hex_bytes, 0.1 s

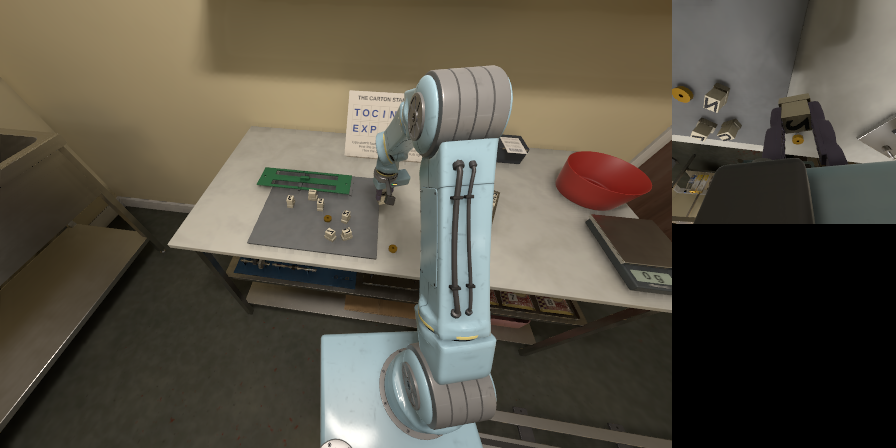R 143 550 563, -2 100 6, 97 0 25, 25. Base. Camera 1450, 0 78 63, 100 0 0

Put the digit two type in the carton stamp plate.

7AB95C7FE8048008A4FFF800800800
